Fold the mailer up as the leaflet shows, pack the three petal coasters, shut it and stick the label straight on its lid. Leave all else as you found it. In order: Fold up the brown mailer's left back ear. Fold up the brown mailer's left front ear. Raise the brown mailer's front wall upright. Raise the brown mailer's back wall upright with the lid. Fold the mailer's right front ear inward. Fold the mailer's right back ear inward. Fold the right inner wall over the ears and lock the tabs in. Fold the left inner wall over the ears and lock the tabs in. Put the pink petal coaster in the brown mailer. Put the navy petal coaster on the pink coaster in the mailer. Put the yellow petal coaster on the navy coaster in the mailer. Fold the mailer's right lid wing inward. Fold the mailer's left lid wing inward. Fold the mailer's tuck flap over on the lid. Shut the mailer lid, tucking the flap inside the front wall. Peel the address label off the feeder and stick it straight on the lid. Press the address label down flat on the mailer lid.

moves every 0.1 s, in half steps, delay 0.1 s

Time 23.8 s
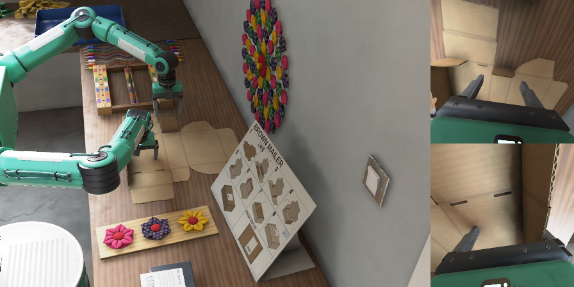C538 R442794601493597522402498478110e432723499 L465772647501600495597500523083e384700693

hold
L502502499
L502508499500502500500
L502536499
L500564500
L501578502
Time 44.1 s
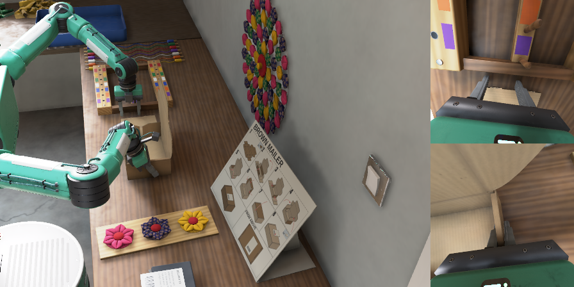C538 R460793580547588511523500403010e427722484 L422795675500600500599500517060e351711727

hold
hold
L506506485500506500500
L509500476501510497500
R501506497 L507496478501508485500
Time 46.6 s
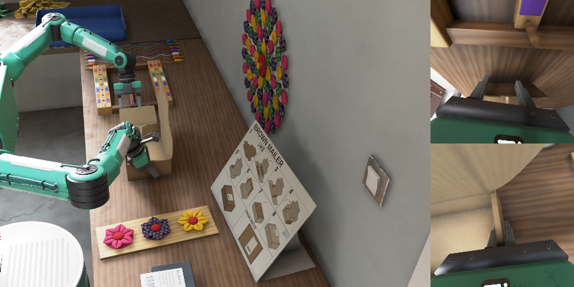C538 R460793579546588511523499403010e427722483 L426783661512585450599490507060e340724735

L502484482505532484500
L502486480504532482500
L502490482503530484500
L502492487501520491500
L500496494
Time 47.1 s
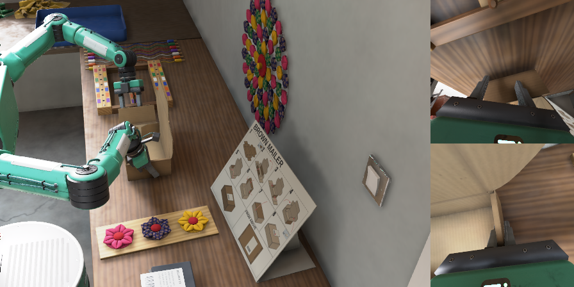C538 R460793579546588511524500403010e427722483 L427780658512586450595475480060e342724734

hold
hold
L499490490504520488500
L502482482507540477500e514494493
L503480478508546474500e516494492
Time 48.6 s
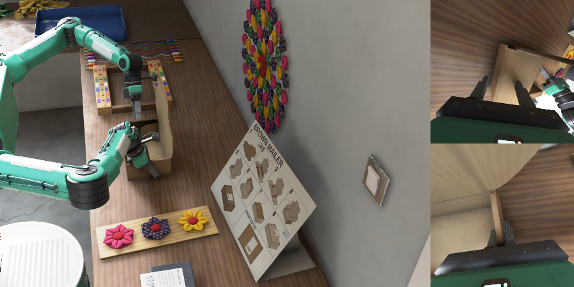C538 R460793579546588512525500403010e427722483 L437775635513587452524450417060e362724723

L509516457518502504500e554478454
L504514473528502507500
L501512489532502508500
L499510496535500509500
L499510498536500507500
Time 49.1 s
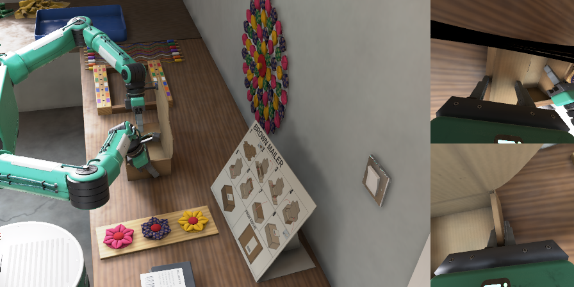C538 R460793579546588512524500403010e427722483 L439779628507596472524471407060e375716711

L500514500534500505500
L501514504530498502500
L502516506525498493500e520476466
L505518509519500483500
L510520511514500472500
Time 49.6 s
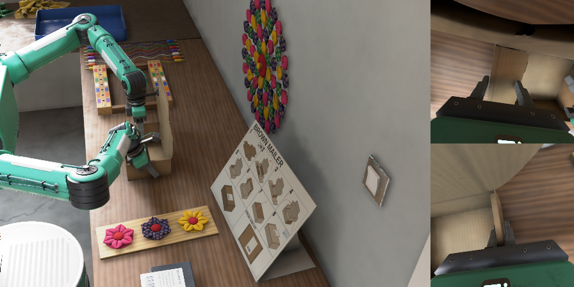C538 R460793579546588511524500403010e427722483 L440783628507600500525498403060e381709701

L513520513510500467500
L513518514509500465500
L513516513509500465500
L513514513509500465500e498498501
L512512511508500468500e499498498
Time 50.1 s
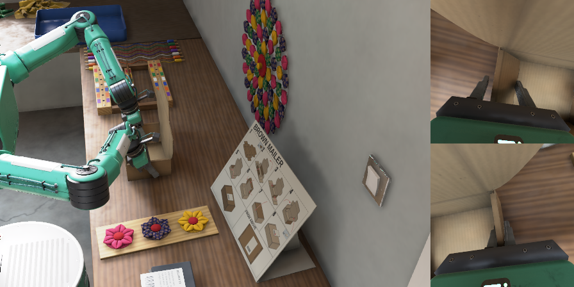C538 R460793579546588511524500403010e427722483 L443788632537592510525500403060e380708703

L506506506504500482500
L503500503502500493500
L501498502
hold
L498500501501500502460
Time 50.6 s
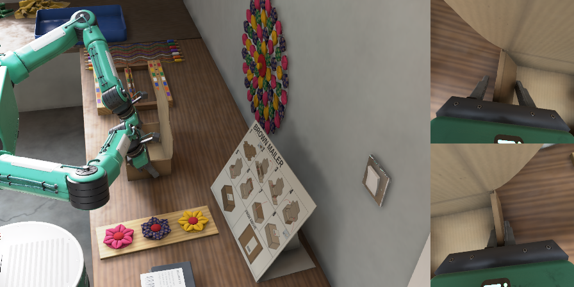C538 R460793579546588511524500403010e427722483 L445790633549586513525500403060e379708703

L498500505501500502460
L496500508500500500460
L495498510500500500475
hold
L497502503
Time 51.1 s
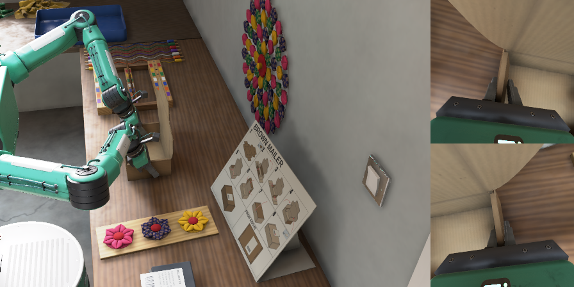C538 R460793579546588511524500403010e427722483 L444789635548587512525499403015e378708705

hold
hold
L499504496
L499512496
L499522496
L499534496
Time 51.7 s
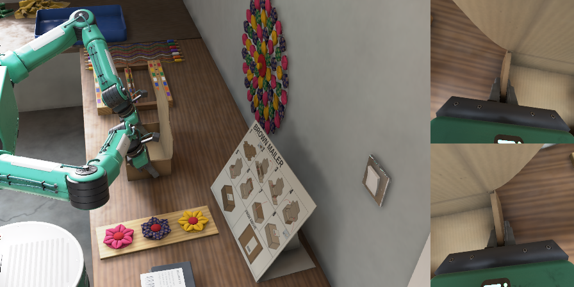C538 R460793579546588511524500403010e427722483 L444790635548587513525500403010e378708705

L498538494
L499538496
L499544496
L499542496
hold
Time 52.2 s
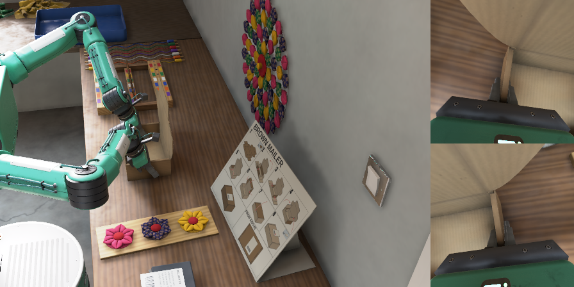C538 R460793579546588511524500403010e427723483 L444793635547588513525500403010e379710704

hold
R501498502502498495540 L501530497e509514495
R500486500502498495540 L503520497e507508496
R495450498501504504540 L503512497e505506496
R488412496501510515540 L503504497
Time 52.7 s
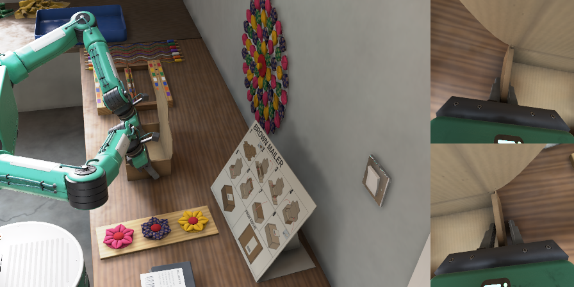C538 R460791579546588512524500403051e426720482 L444793635545588512525501403010e379709704

R481402487500512523540
R476414472498514526530 L502502499
R465438446498518530500e478472467
R455460423497524535500e470484449 L502504499
R450476403497526535500e463500434
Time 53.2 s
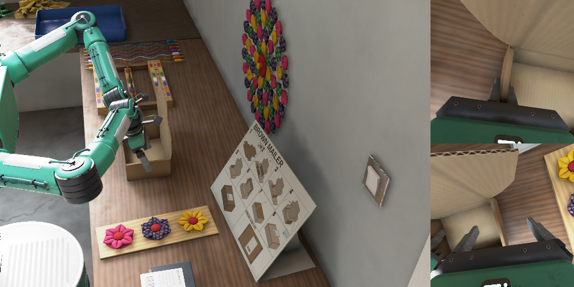C538 R453769570525597505509503400110e420711474 L444793635546588512525500403010e379709704

R449488393496524533500e455510424
R455500386496520527500e450520422
R463512386496514520500e442528416
R473522383498508511500e434534417
R481528382e422536415
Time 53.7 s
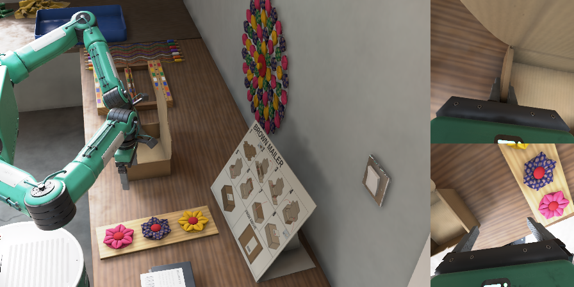C538 R441768540501600501491501400110e404717451 L444793635546588512525500403009e379709704

R483530381
R483530383
R485530382
R486528391
R490516434
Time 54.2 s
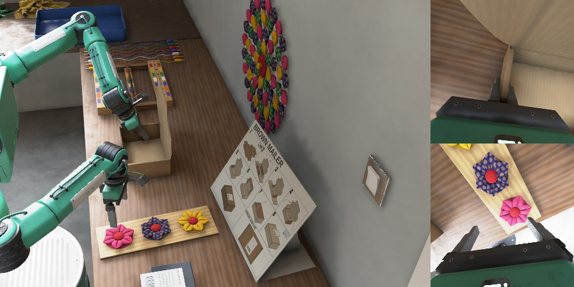C538 R437777507500600501490501401110e379729431 L444793635546588512525500403009e379709704

R495504480
hold
hold
hold
R498498501
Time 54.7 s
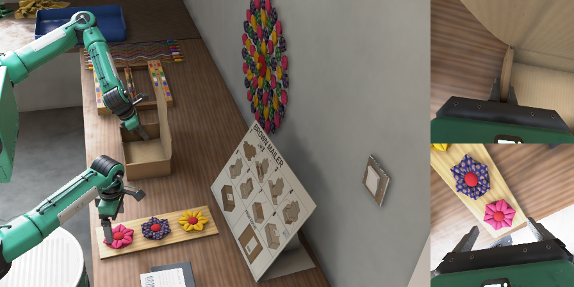C538 R436778501500600500490500401110e377730430 L444793635546588512525500403009e379709704

R498496501
R499494503
hold
hold
hold
R501536508
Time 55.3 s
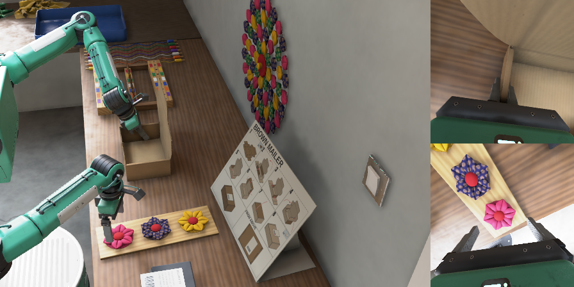C538 R437779501500600500490500401110e378729430 L444793635546588512525500403009e379709704

R503570514
R501568510
R499546504e505498502
R498522501e503496501
hold
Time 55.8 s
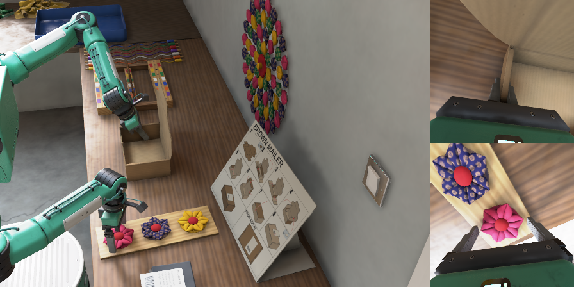C538 R437792503500600500490500401110e379731431 L444793635546588512525500403009e379709704

hold
hold
R498498501500500500496
hold
R499498503500500500496
hold
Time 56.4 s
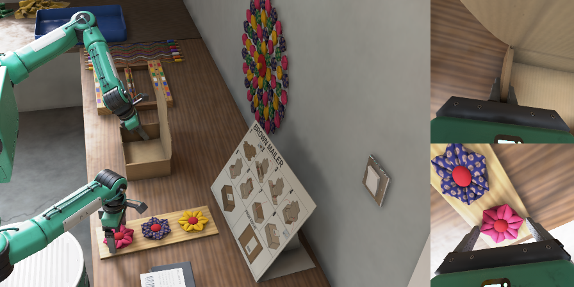C538 R437792503500600500490500401102e379731431 L444793634546588512525500403009e379709704

R498498501500500500496
hold
R498498501500500500496
hold
R499498503500500500496
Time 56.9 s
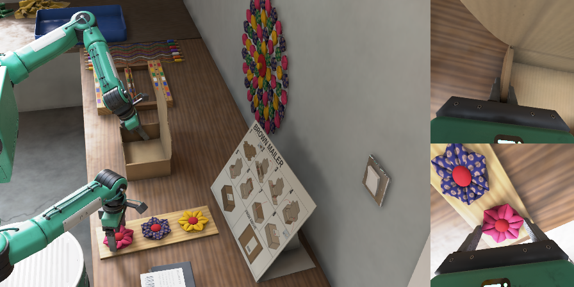C538 R437792503500600500490500401093e379731431 L444793634546588512525500403009e379709704

hold
R498498501500500500496
hold
R499480503500500500496
R500444506
R503428527
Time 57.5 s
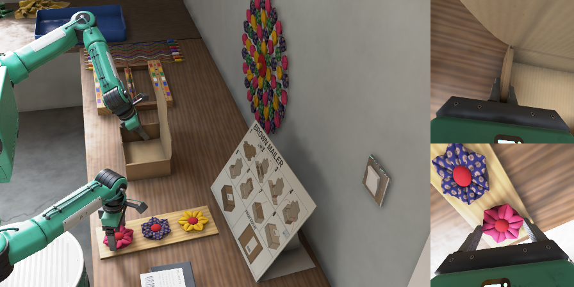C538 R437789503500600501490501401092e379730431 L444793634546588512525500403009e379709704

R505434559
R509448588
R511458606e587460563
R512462614e588454573
R513462618e585454581
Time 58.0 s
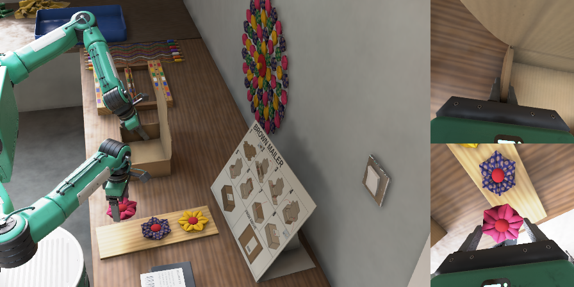C538 R440774524500600500490500401092e398720444 L444793634546588512525500403009e379709704

R513466618
R511472619
R511478619
R511484619e563472605
R510490621e556474610
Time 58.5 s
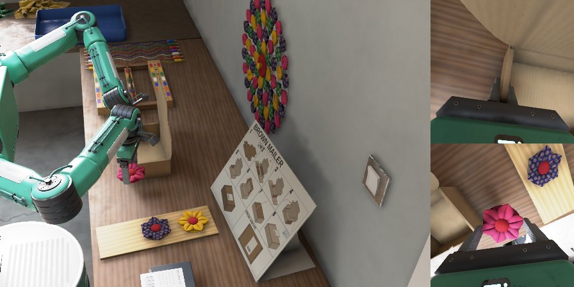C538 R443766557500600500490500401092e418711471 L444793634546588512525500403009e379709704

R510494621
R510500617
R508508609
R505522589e526504588
R505538564
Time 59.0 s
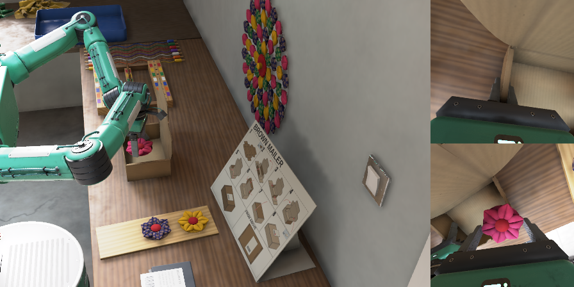C538 R446767589499600500490500401092e429709500 L444793635546588512525500403009e379709704

R504556537
R501574515
R499578504
R497572499
R497558499e506526504
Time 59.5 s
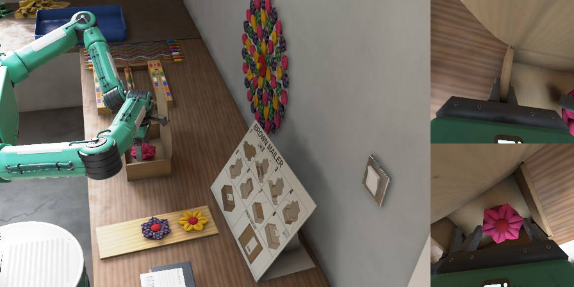C538 R446785596500600500490500401092e432718505 L444793635546588512525500403009e379709704

R499542498
R499526498
R499512498
hold
hold
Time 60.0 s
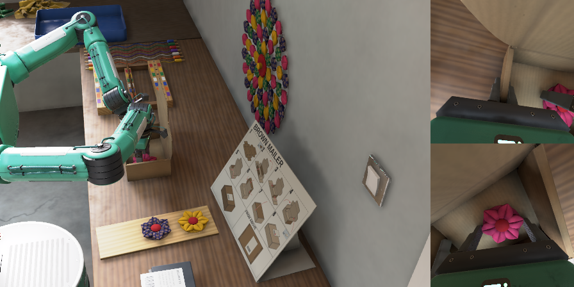C538 R446793596500600501490501401092e432721506 L444793635546588512525500403009e379709704

R498500501500500500518
hold
hold
hold
R499474498
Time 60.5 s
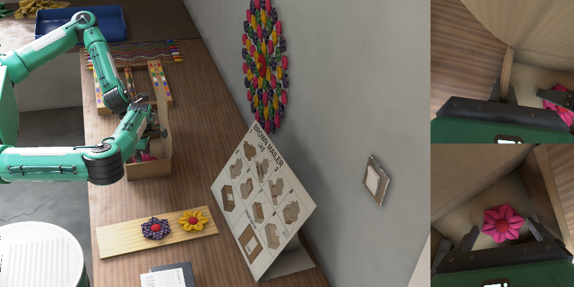C538 R446794596500600501490500401110e433721506 L444793635546588512525500403009e379709704

R499432498
R501406496
R501404491e489454493
R505416477e486454484
R510436454e485472463
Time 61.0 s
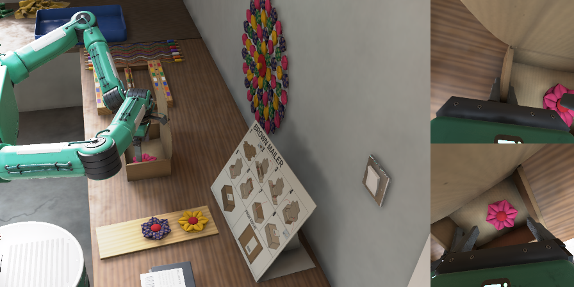C538 R447772594500600501490501401110e430710502 L444793635546588512525500403009e379709704

R515458427
R520478404
R524490390
R524498386e466508412
R524502386
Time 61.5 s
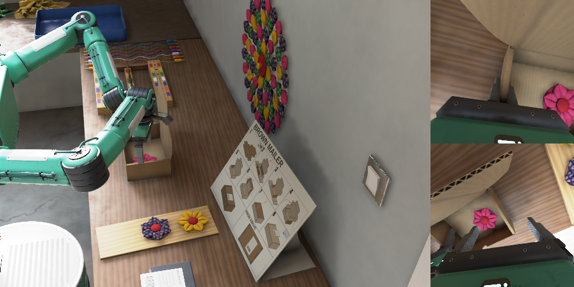C538 R452766571500600501490501401110e423710479 L444793635546588512525500403009e379709704

R524506386
R523514387497500499500
R521520387e456522428
R521526389e457522436
R521530389e453524438
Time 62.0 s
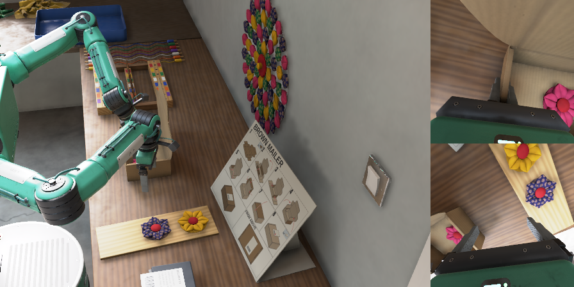C538 R459770539500600500490500400110e410717457 L444793635546588512525500403009e379709704

R521532389
R521532387
R513524415
R506510462
hold
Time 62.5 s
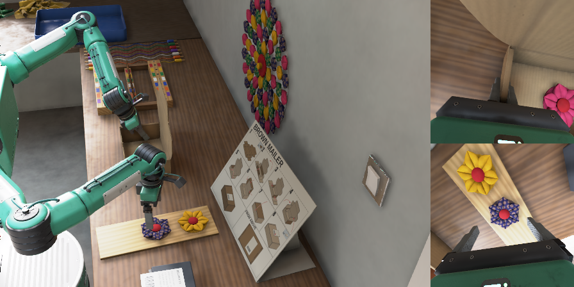C538 R465778512500600501490501400110e400723445 L444793635546588512525500403009e379709704

R498496505
hold
hold
R499536503
R501570502
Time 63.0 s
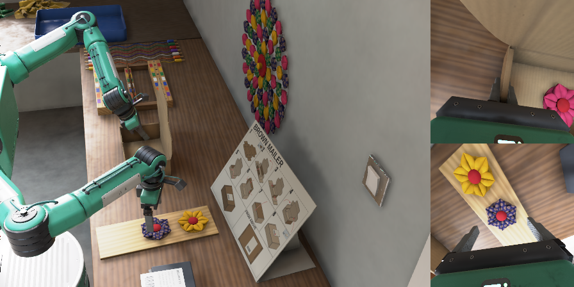C538 R465779512500600500490500401110e400724445 L444793635546588512525500403009e379709704

R500568500e508514506
R498544501
R497520503
R498506501
hold
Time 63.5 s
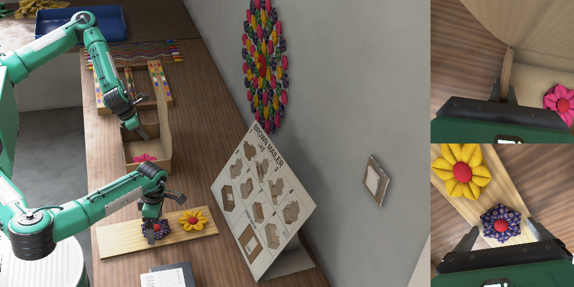C538 R465792512500600500490500401110e401727446 L444793635546588512525500403009e379709704

hold
R499498503500500500496
hold
hold
R498496501500500500496
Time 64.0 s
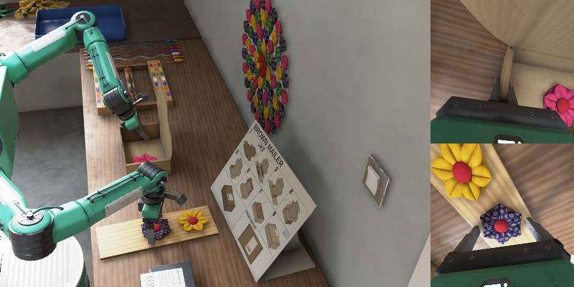C538 R465792512500600500490500401106e401727446 L444793635546588512525500403009e379709704

hold
R498498501500500500496
hold
R499498503500500500496
hold
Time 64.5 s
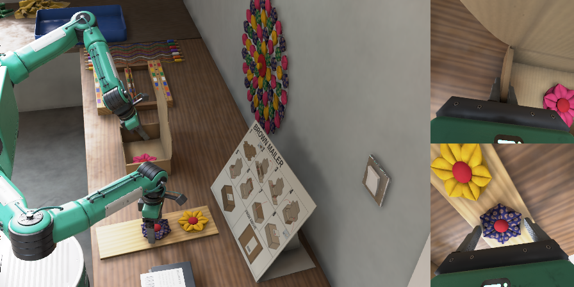C538 R465792512500600500490500401094e401727446 L444793635546588512525500403009e379709704

R498498501500500500496
hold
R498498501500500500496
hold
R498498501500500500496
R499492503
R498462505
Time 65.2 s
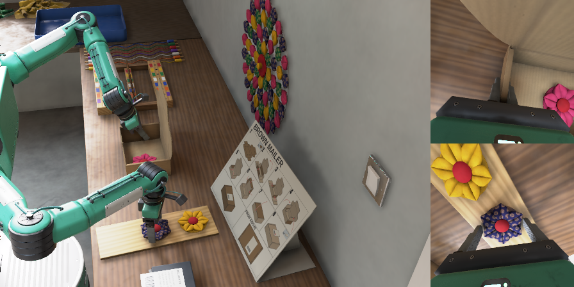C538 R465792512500600500490500400092e401727446 L444793634546588512525500403009e379709704

R496430512
R491426541
R485438575
R481450599e545466550
R477454613e551462563
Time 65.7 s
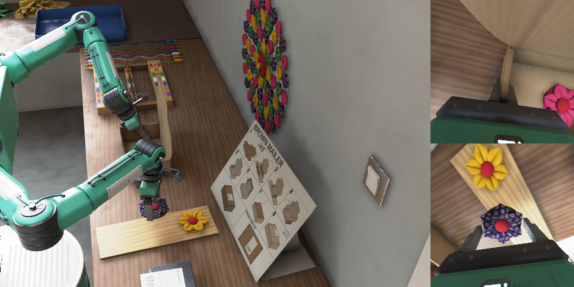C538 R462774530500600500490500400092e407720452 L444793634546588512525500403009e379709704

R474458617e554470572
R474464617e551472576
R474472617e549472581
R473476619
R471484620
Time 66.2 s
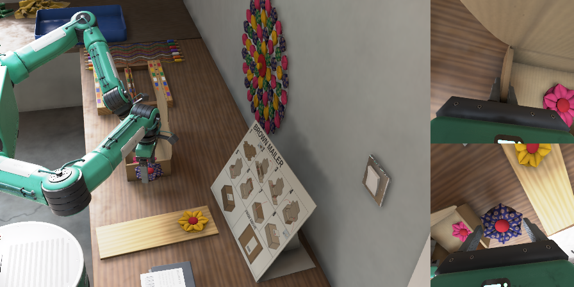C538 R455766559500600500490500400092e420712474 L444793634546588512525500403009e379709704

R471492620e541484596
R470496618e535486598
R471502613e530490600
R478518596
R482534572
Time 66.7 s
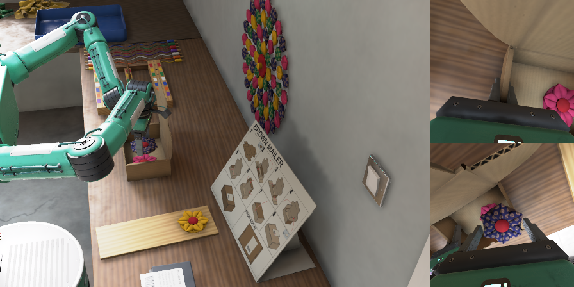C538 R447768592500600500490500400092e429708500 L444793635546588512525500403009e379709704

R488556540
R495572516
R497574503e510534509
R497566499
R497552499
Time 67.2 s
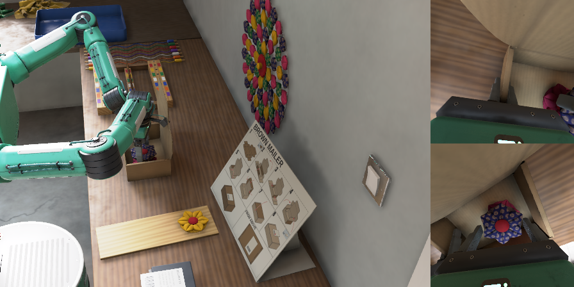C538 R446785596500600500490500400092e432717506 L444793635546588512525500403009e379709704

R497538499
R499518498
hold
hold
hold
R498498501500500500518
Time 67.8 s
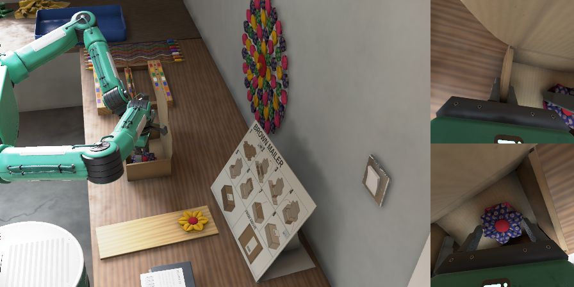C538 R446790596500600500490500400092e432720506 L444793635546588512525500403009e379709704

hold
hold
hold
R500474500
R500432500
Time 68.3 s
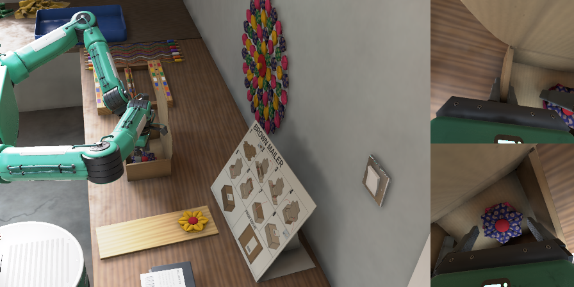C538 R446790596500600500490500400110e432719506 L444793635546588512525500403009e379709704

R500406494e489454493
R502406482e487452486
R508426461
R515450432
R521472406
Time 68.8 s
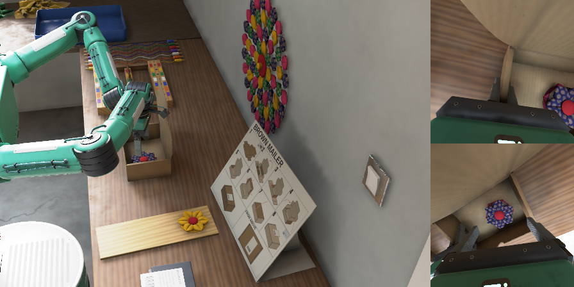C538 R448768590500600500490500400110e428709497 L444793635546588512525500403009e379709704

R525486388e471504408
R528494383
R533496385
R548498393
R564498404e478514455
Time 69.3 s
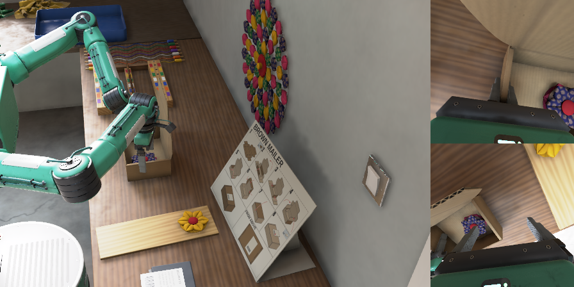C538 R457765559500600501490501400110e419713472 L444793635546588512525500403009e379709704

R578502414e487510473
R584506418e492510484
R585518420
R583532421
R578544420
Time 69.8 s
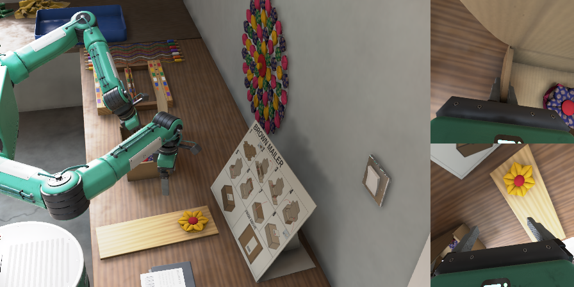C538 R479768536499600501490501400110e417717466 L444793635546588512525500403009e379709704

R577550421
R558540440e510516509
R525518475e508502510
Re504504505
hold
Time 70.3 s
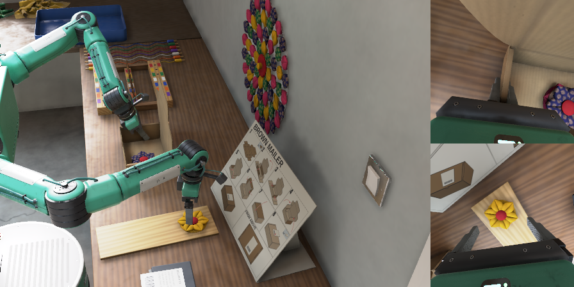C538 R493778521499600501490501400110e418721466 L444793635546588512525500403009e379709704

hold
R498500501499500498500
hold
hold
R501534502
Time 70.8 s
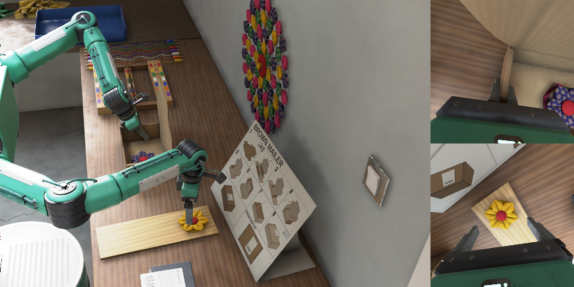C538 R493778521500600501490501400110e418721466 L444793635546588512525500403009e379709704

R503570501
R501568502
R499544503e507512508
R498520501e504502507
R498504501e504504505
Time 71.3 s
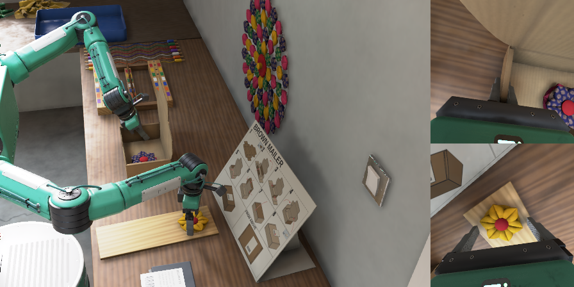C538 R494792521500600500490500400110e419726467 L444793635546588512525500403009e379709704

hold
hold
R498496501500500500496
hold
R498498501500500500496
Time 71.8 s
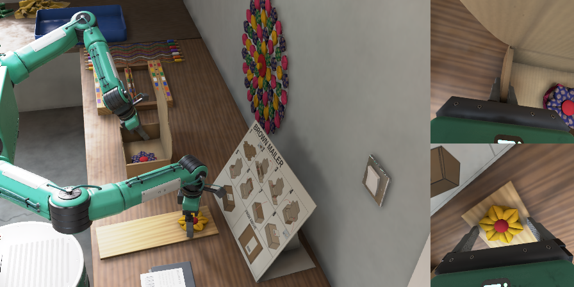C538 R494792521500600500490500400106e419726467 L444793635546588512525500403009e379709704

R499498503500500500496
hold
R498498501500500500496
hold
R498498501500500500496
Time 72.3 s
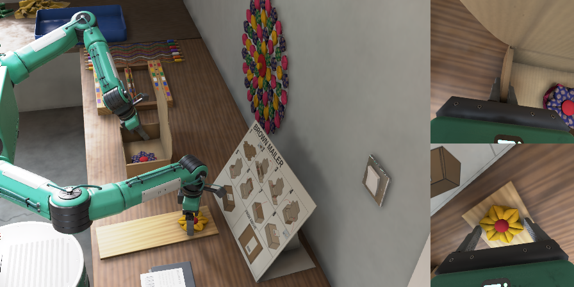C538 R494792521500600501490501400098e419727467 L444793635546588512525500403009e379709704

hold
R498498501500500500496
hold
R498498501498500501496
hold
